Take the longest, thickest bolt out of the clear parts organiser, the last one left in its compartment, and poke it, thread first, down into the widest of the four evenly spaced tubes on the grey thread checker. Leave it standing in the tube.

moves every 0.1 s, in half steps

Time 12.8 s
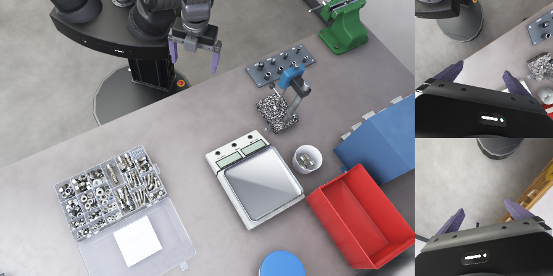C566 R315690375500600500596500472110e356615448 L502690394500600500596500472110e484603475

R501498502 L501498502500500500460
L494500495500498500460
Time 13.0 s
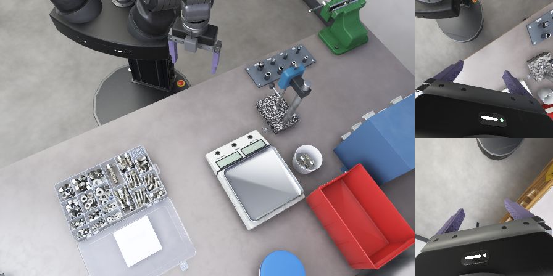C566 R315690375500600500596500472110e356615448 L502689394500600500596500472110e484603474

L484502485497494500460
R500498503 L468506467494486499500
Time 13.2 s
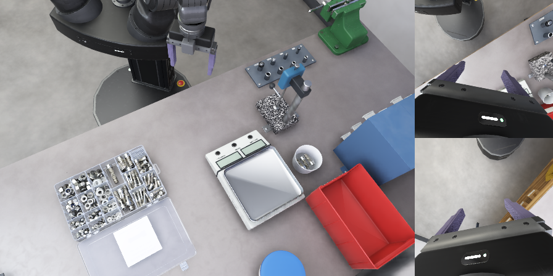C566 R315690375500600500596500472110e356615448 L500690391501600499597499475097e485603473

L449510445493480500460
L437514432493476500460
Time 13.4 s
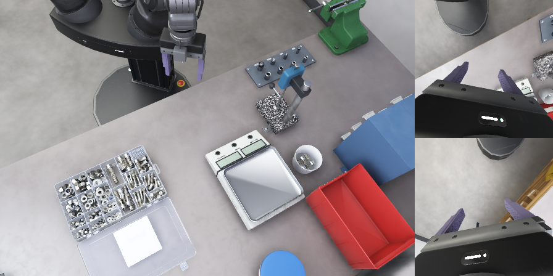C566 R315689375500600500596500472110e356615448 L495691386501600497598499481083e486603470

L431516427492474499460
L429516425490472500460
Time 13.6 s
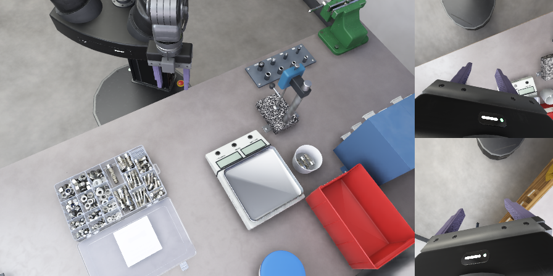C566 R315690375500600500596500472110e356615448 L485693376502600494600497494061e489602463

L429518425490472500460
L429520425490472500460
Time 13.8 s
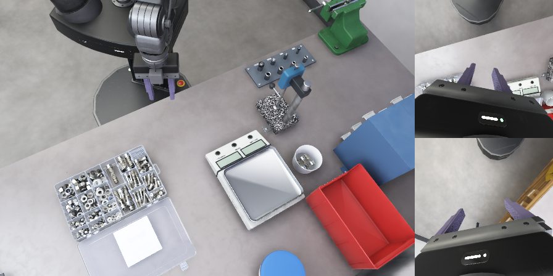C566 R315689375500600500596500472110e356615448 L477696367503600492600497505043e492603454

L428522424488472501466
L429522425490472500500
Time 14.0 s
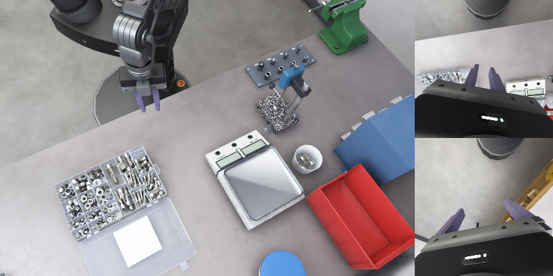C566 R315689375500600500596500472110e356615448 L470698359504599489599497516025e497605444

L429524425490474500500
L431528424489474498500
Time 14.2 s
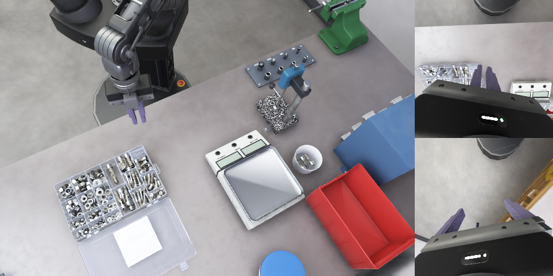C566 R315689375500600500596500472110e356615448 L462701350506599486597498526013e502610432

L432528426489472498500
L433530427490474500500
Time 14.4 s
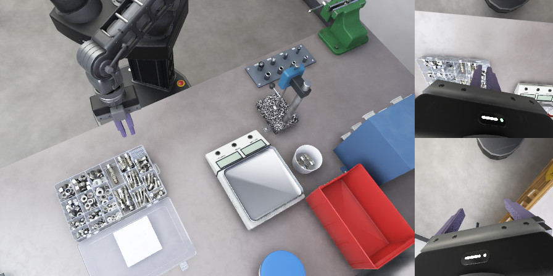C566 R315689375500600500596500472110e356615448 L454704342508598484593498536013e502616419

L435532429490476500500e470556410
L445538436492482499500e466554421
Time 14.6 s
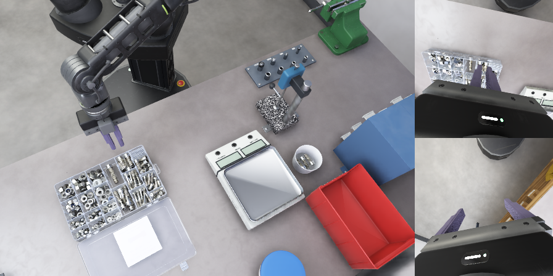C566 R315690375500600500596500472110e356615448 L447708334510598482590499544013e498623409

L458542444494488499500
L472536459494494499500
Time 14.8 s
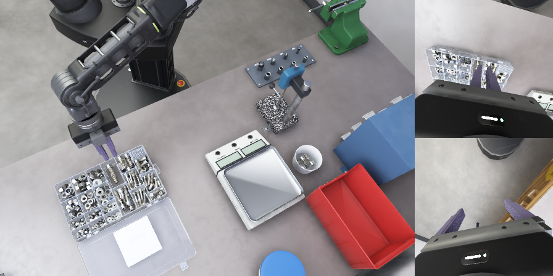C566 R315689375500600500596500472110e356615449 L443713328511598482588499548013e494628402

L485528474
L495514486
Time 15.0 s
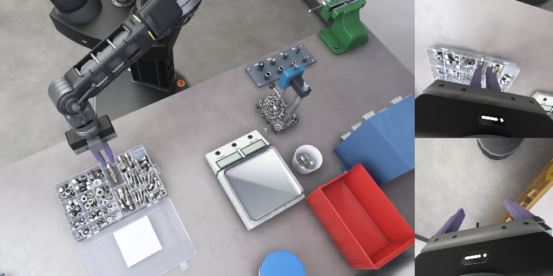C566 R315689375500600500596500472110e356615449 L441716326511598481588499548013e492631399

hold
hold
hold
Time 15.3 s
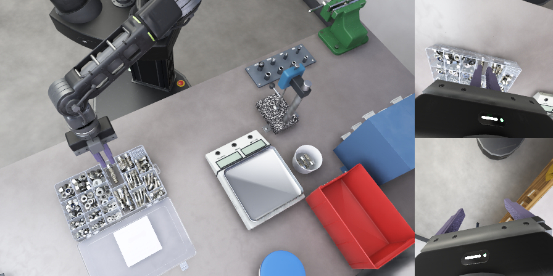C566 R315689375500600500596500472110e356615448 L441716326511597480588500548013e492631398

hold
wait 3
L501502502
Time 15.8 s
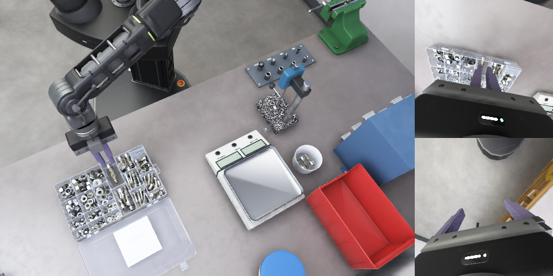C566 R315689375500600500596500472110e356615448 L441716326511597480588500548013e492631398

L502508499
L502516493
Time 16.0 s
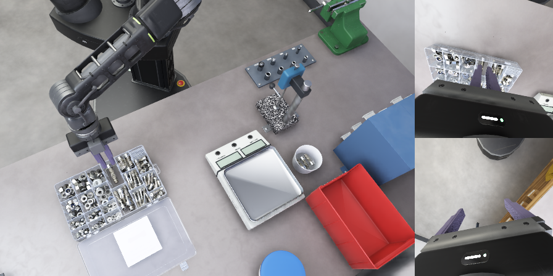C566 R315689375500600500596500472110e356615448 L442718325511597480588500548013e492631398

L501522492
L502526493
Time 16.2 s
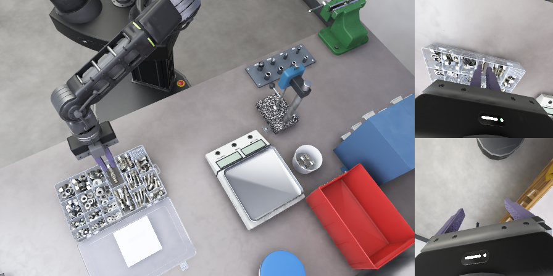C566 R315689375500600500596500472110e356615448 L442720324511597480588500548013e491633397

L504528495
L505528496
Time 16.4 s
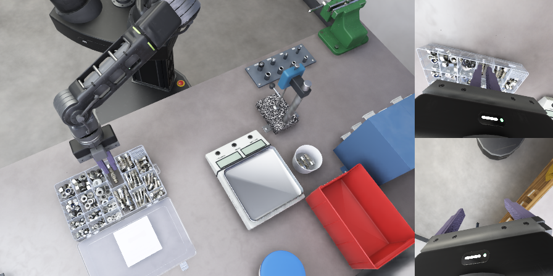C566 R315689375500600500596500472110e356615448 L442724323511597480588500548013e491634396

L503526498
L503522498
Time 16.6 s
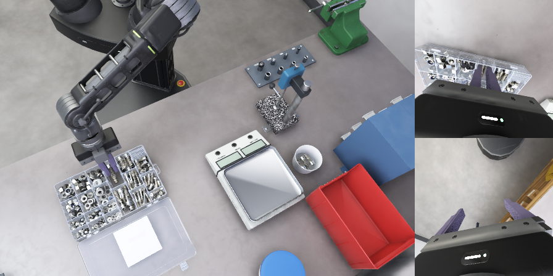C566 R315689375500600500596500472110e356615448 L442727323511597480588500548013e491635395

L503516500
L504510502
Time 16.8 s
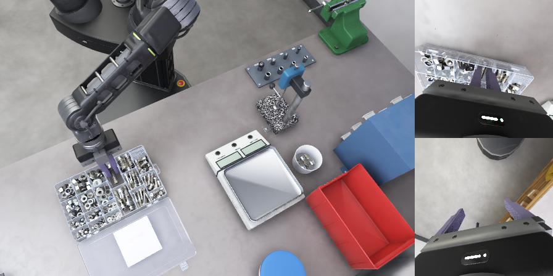C566 R315689375500600500596500472110e356615448 L442728323511597480588500548013e491636395

L501506502
hold
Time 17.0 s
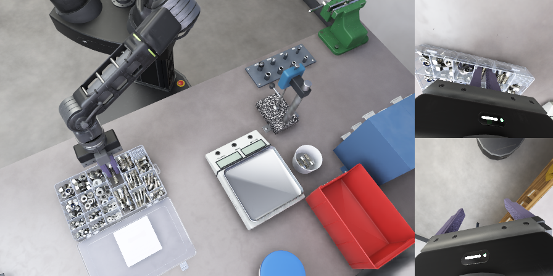C566 R315689375500600500596500472110e356615448 L443729323511597480588500548013e491636394

hold
L500498503500500500495
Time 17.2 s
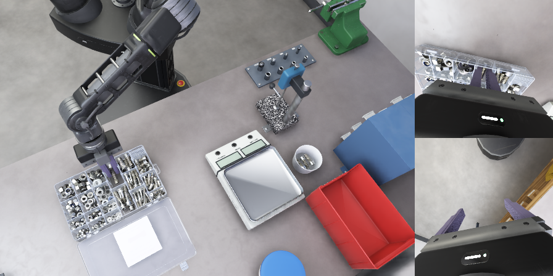C566 R315689375500600500596500472110e356615448 L443729323511597480588500548013e491636394

hold
hold
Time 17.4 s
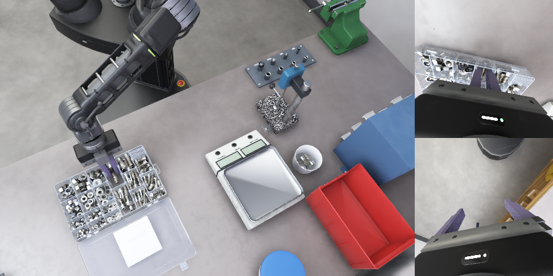C566 R315689375500600500596500472110e356615448 L443729323511597480588500548013e491636394

hold
hold
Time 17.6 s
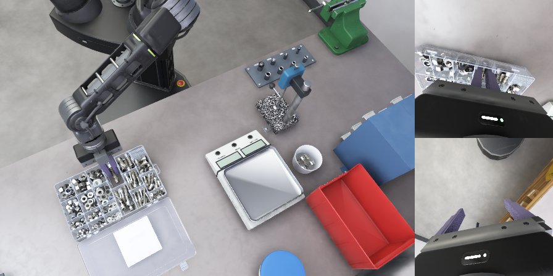C566 R315689375500600500596500472110e356615448 L442729323511597480588500548011e491636394

hold
L500498500500500500496
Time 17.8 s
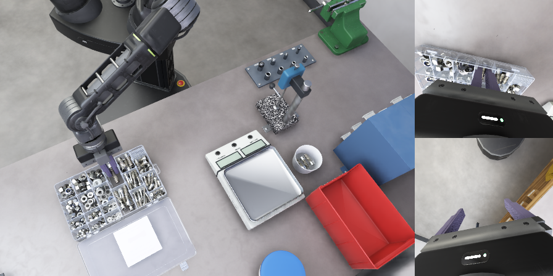C566 R315689375500600500596500472110e356615448 L442729323511597480588500548011e491636394

L500500500500500500504
L501500502
